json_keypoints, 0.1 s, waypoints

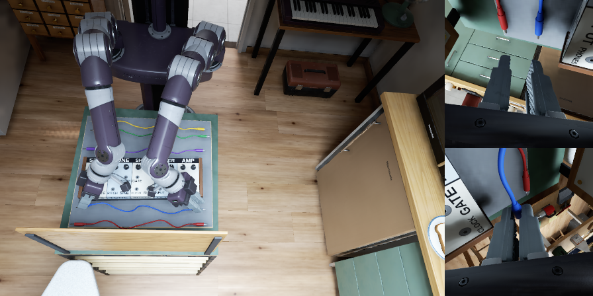R 641 -186 80, 46 -43 -78, 88 7 48, 9. L 639 173 86, 29 61 -74, -96 21 -20, 22. Base. Camera 925 106 1111, -43 13 -89, 1 99 14
{"right": {"points": [585.6, -134.0, 173.0, 627.9, -186.6, 72.6, 653.3, -184.5, 86.4]}, "left": {"points": [604.0, 99.8, 175.2, 618.6, 177.0, 82.0, 658.7, 168.3, 90.5]}, "base": [0.0, 0.0, 0.000]}

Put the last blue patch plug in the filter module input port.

{"right": {"points": [580.1, -138.5, 174.6, 631.4, -182.6, 75.0, 648.4, -182.1, 85.6]}, "left": {"points": [612.6, 96.0, 170.4, 619.8, 176.4, 79.3, 660.5, 168.0, 84.6]}, "base": [-0.5, 0.2, 0.000]}
